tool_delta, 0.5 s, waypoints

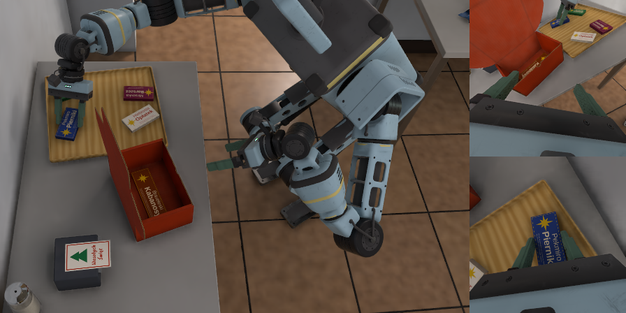R -340 1200 921, -6 82 -57, -99 1 11, 51. L 86 1071 741, -82 57 11, 41 42 81, 110. Base. Camera 1221, 9 82 57, 99 -11 0

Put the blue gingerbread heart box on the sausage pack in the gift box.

R540466452500500500496 L501500500500500500500 B500500500
